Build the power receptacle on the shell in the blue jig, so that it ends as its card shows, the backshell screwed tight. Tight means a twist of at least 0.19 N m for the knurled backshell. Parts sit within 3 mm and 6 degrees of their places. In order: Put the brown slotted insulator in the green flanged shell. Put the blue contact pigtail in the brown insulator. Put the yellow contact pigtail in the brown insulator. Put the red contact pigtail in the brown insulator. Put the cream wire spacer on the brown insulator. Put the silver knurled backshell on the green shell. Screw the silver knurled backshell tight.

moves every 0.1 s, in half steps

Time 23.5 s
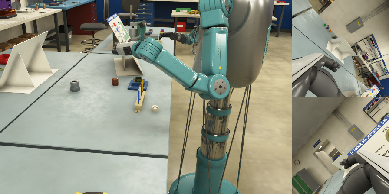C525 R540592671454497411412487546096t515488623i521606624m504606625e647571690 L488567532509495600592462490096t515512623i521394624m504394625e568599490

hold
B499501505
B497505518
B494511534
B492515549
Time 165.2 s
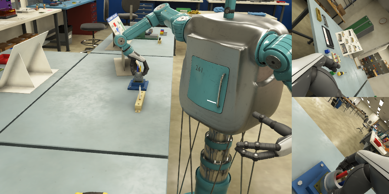C525 R495638637500600500600500508043t515517625i524575626m507575626e528554644 L574596409417495556553462576096t515512623i521394624m504394625e660621459

R500500500500506500500t500501499i500498499m500499499
R500500500500526500500t500509499i499496499m500497499e504506501
R500502500500548500500t501517497i499493499m500494498
R501500501500576500500t502521496i499491498m499491497
R501500501500598500500e527510507
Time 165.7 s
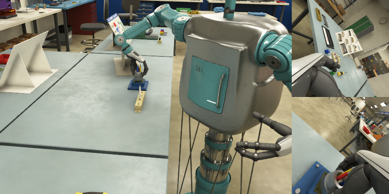C525 R495638637500600500597500475040t514518624i524573625m507574625e530555644 L574596409417495556553462575096t515512623i521394624m504394625e660621459

R501500501500610500500i499490498m499490497
R500500500500612500500
R500500500500612500500
R501502501500612500500t504520496m500491498
R501502501500614500500
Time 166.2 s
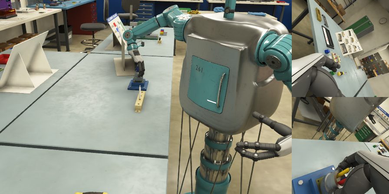C525 R495638637501600500531500405040t514518624i524573625m506574625e543556647 L574596409417495556553462576096t515512623i521394624m504394625e660621459

R501502501500614500500
R501502501500612503500
R501502501501612501500
R503502503500612500500
R503502503500612500500e558444478
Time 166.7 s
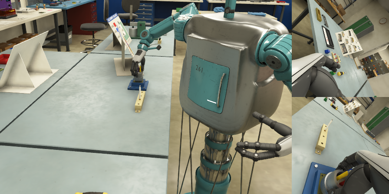C525 R495638637501600500436500423040t515519624i525573625m506574625e565552644 L575596409417495556553462576096t515512623i521394624m504394625e660621459

R501502501501612501500
R501502501501606501500
R503502500501568501500
hold
R503502500500504500500
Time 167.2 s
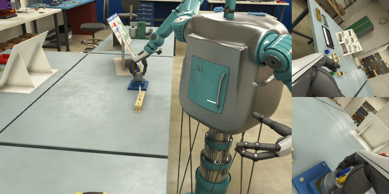C525 R495638637500600500401500484040t516519624i525573625m506574625e565536641 L574596409417495556553462575096t515512623i521394624m504394625e660621459

hold
hold
Rt501509499i499494499m500495499
R503502500500492500500t501500500i500499500m500499500
R503502500500474500500t500499500i500501500m500501500
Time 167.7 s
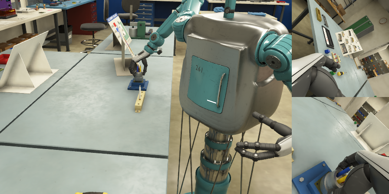C525 R495638637499600499402499480042t516518624i525574626m506575626e566537641 L574596409417495556553462575096t515512623i521394624m504394625e660621459

R501502501501450499500t500499500i500502500m500502500e521542507
R501502501501422499500t499498500i500502500m500502500e510560513
R500500500500400500500t500497500i500502500m500502500
R500500500500390500500t500498500m500502500e461564520
R501500499500388500500
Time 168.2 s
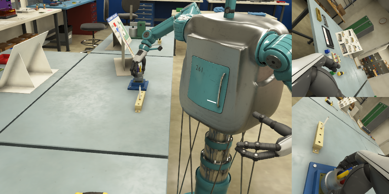C525 R495639637500600500445500416048t516515624i525578626m506578626e566552644 L575596409417495556554462575096t515512623i521394624m504394625e660621459

R500500497501386499500
R499498499501386499500i500501500e407514512
R500498500500386497500i499500500
R500500500500388497500t499500500
R499500499501388499500
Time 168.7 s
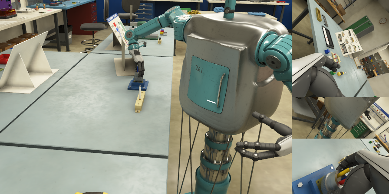C525 R495638637500600499542499409048t516515624i524578626m506579626e544557647 L574596409417495556553462575096t515512623i521394624m504394625e660621459

R500500500501386499500
R501500499501386499500
R501502499501388499500
R499502499503388500500
R499500499503394500500
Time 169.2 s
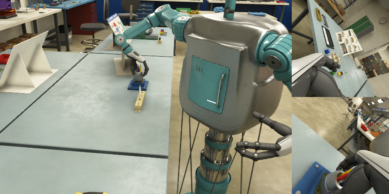C525 R495638637500600500599500488048t515515624i524578626m506579626e530555644 L574596409417495556553462576096t515512623i521394624m504394625e660621459

R500500500501432499500
R500500500
R500500500
hold
hold
Rt500505500i500494500m500494500
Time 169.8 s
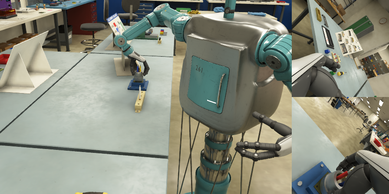C525 R495638637501600501600499508048t515515624i524578626m506579626e528554644 L574596409417495556553462575096t515512623i521394624m504394625e660621459

hold
R500500500499502501500t500501500i500494500m500494500
R500500500500506500500t500499500m500499500
R500500500500524500500t500507499i499497499m500496498
R500502500500548500500t501516498i499494499m500494498e509510503
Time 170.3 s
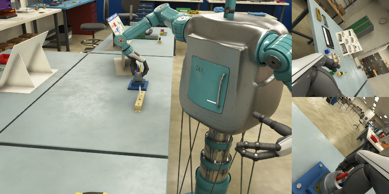C525 R495638637500600500600500496041t514517624i524572625m506574625e528554644 L574596409417495556553462575096t515512623i521394624m504394625e660621459

R500502500500578500500t502521496i499492498m500491497
R500500500500600500500
R500500500500610500500t503520496i499490498m500490497
R501500501500610500500
R501500501499612501500t503519496e569508510
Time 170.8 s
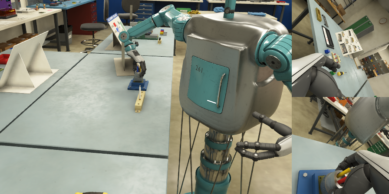C525 R495638637501600500558500419039t514518624i524572625m507574625e535556646 L574596409417495556553462576096t515512623i521394624m504394625e660621459

R501502501499612501500
R501502501500612500500
R501502501500612500500
R501502501501612501500
R503502503501612501500
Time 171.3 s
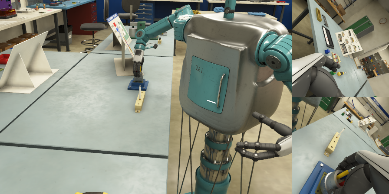C525 R495638637500600500461500408039t515519624i525572625m507574625e557556646 L574596409417495556553462576096t515512623i521394624m504394625e660621459

R503502503500612500500e575460481
R503502503500612500500
R501502501501612501500e524418479
R501502501501604501500
R503502503501566501500
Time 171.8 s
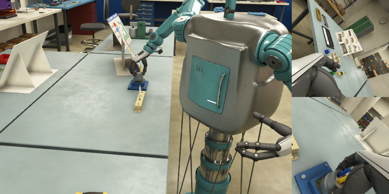C525 R495638637500600499402500479039t515519624i525572625m507574625e567539641 L575596409417495556553462576096t515512623i521394624m504394625e660621459

hold
R503502500500504500500
hold
hold
R503502500503496500500t501509499i499495499m500495499
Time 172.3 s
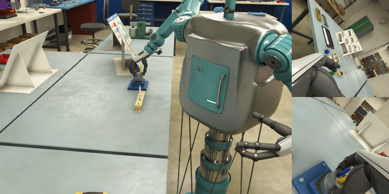C525 R495638637500600499401499485039t516519624i525573625m507574625e565536641 L574596409417495556553462575096t515512623i521394624m504394625e660621459

R501502501503492500500t500501500i500500501m500499500
R501502501501474499500t500499500i500501500m500501500
R503502500501450499500t500498500i500501500m500501500e524544507
R501502499500420500500t499498500i500501500m500502500e516566513
R501500499500398500500t499497500i500502500m500502500
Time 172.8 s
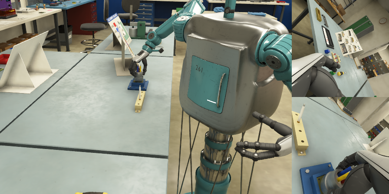C525 R495639637500600500417499445045t516516624i525576626m507577626e569545642 L574596409417495556554462575096t515512623i521394624m504394625e660621459

R500500500500388500500t500498500m500502500
R500500500501388499500t500499500m500502500e432544520
R500500500501388499500m500501500
R500498497501386499500
R500500497500386497500i500501500
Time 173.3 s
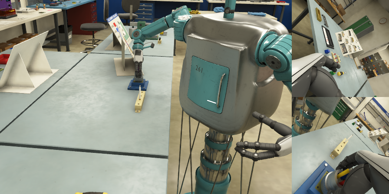C525 R495638637499600500503500400048t516515624i525578626m507579626e553557647 L574596409417495556554462575096t515512623i521394624m504394625e660621459

R499500499500388497500i499501500
R499500499501388499500t499500500
R501500499501386499500
R501500499501386499500
R500502500501386499500
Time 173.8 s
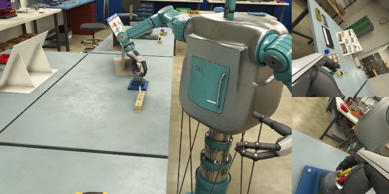C525 R495638637500600499586500450049t515515624i524578626m507579626e534557645 L574596409417495556553462575096t515512623i521394624m504394625e660621459

R500502500501388499500
R501500499501396499500
R500498497500432500500
hold
hold
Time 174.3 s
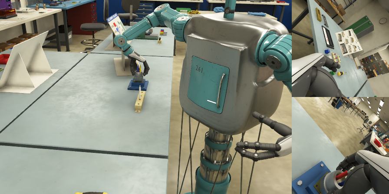C525 R495638637500600500600500508049t515515624i524578626m507579626e529555644 L574596409417495556553462576096t515512623i521394624m504394625e660621459

R500502500
hold
Rt500505500i500494500m500494500
hold
R500500500500502500500t500505500i500493500m500494500
Rt500501500i500497500m500499500
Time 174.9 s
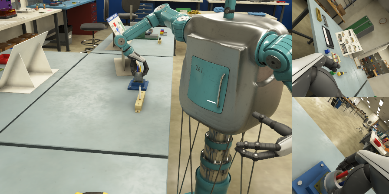C525 R495638637500600500600500507042t515517625i524574626m507574626e529555644 L574596409417495556553462576096t515512623i521394624m504394625e660621459

R500500500500514500500t501511498i499493498m499495498
R500500500500532500500t502522495i498488497m499490496
R500500500500554500500t503530492i498485496m499486495
R501500501500578500500i498485496m500487496e520510506
R501500501500592500500t503530492i498484496m500487496
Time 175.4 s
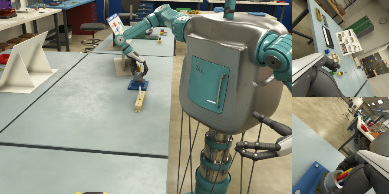C525 R495638637500600500596500471039t515518624i524572625m506572625e530556644 L574596409417495556553462576096t515512623i521394624m504394625e660621459

R501500501500598500500
R501500501500598500500
R501500501500600500500
R501502501500600500500
R501502501500598500500
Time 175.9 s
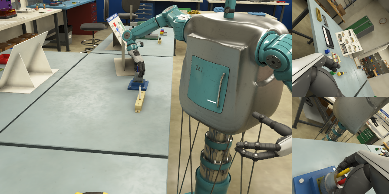C525 R495639637500600500538500407039t514519624i524572625m506573625e542557646 L574596409417495556553462576096t515512623i521394624m504394625e660621459

R501502501500576500500
R501500501500540500500
hold
hold
hold
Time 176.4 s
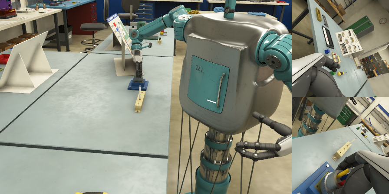C525 R495639637500600500503500400039t513519624i524572625m506573625e549556647 L574596409417495556553462576096t515512623i521394624m504394625e660621459

R501502501500516500500t506529492i498484496m500486496
R501502501500534500500
R501502501500554500500
R503502503500568500500
R503502503500576500500
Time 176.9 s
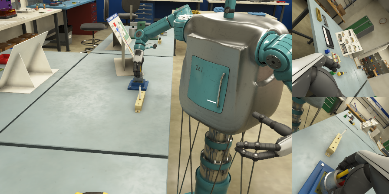C525 R495639637500600500469500405039t515519624i525572625m506573625e558555646 L574596409417495556553462576096t515512623i521394624m504394625e660621459

R503502503500572500500
R503500503500548500500
hold
hold
hold
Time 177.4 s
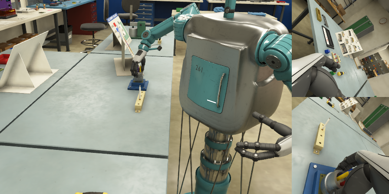C525 R495639637500600499439499421039t512519624i525572625m507573625e565553645 L574596409417495556553462576096t515512623i521394624m504394625e660621459

Rt509529492i497483496m499485495
R503502503501514499500
R503502503501538499500
R503502503500542500500t510529492
R503502503500524500500
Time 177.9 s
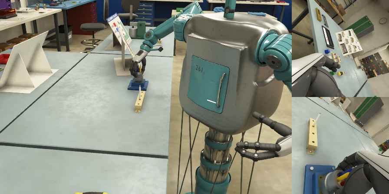C525 R495639637500600499425499434039t511519624i525572626m507574625e568551644 L574596409417495556553462575096t515512623i521394624m504394625e660621459

hold
Rt512529492
hold
Rt510522495i497487497m499488497
R503500503t503508499i499495499m500496499
Rt499500500i500501500m500501500
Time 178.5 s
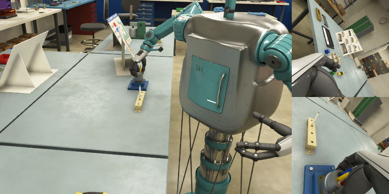C525 R495638637500600499424499435040t512519624i525573626m507574626e568550643 L574596409417495556553462575096t515512623i521394624m504394625e660621459

R503498503t499499500m500501500
R501496501t500498500i500501500m500501500
R500490503503498500500t500497500i500501500m500501500
R499480501501492501500t501495500i500506500m500505500
R500470500500480500500t502491500i499512499m499511499e496486499
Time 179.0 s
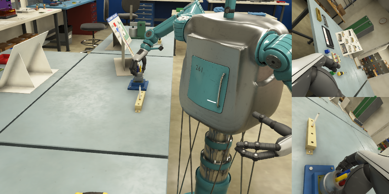C525 R495636637500600500425500433047t511515624i525577626m507578626e569549643 L574596409417495556553462575096t515512623i521394624m504394625e660621459

R500462500500472500500t503490500i499515499m499511499
R500460500500466500500t503493500i499508499m499506499
R500462500500462500500t502497500i499501500m500501500
R500464500499462499500
R499464499499462499500
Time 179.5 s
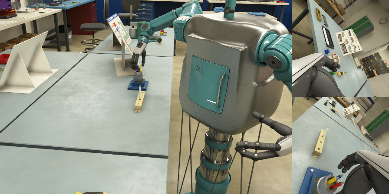C525 R495626637500600500449500414067t515506624i524588625m507587625e566547644 L574596409417495556553462575096t515512623i521394624m504394625e660621459

R499464499500462500500
R500464500500462500500
R506464500501462499500
R513464499501462499500
R528466497500462500500
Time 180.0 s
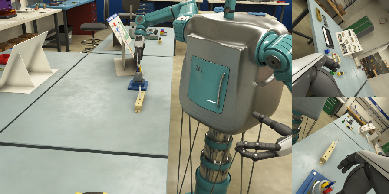C525 R496617637500600500481500402066t515506624i524587625m507587625e561546644 L574596409417495556553462576096t515512623i521394624m504394625e660621459

R544468496499462499500e511482494
R552470495499464499500e517478491
R548474494500468500500
R534482497500476500500
R521488498499484499500
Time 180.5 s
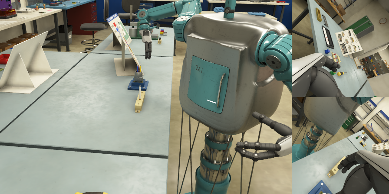C525 R507609636499600500511500401066t515506624i524587625m507587625e566542642 L575596409417495556553462576096t515512623i521394624m504394625e660621459

R511494500
hold
hold
hold
hold
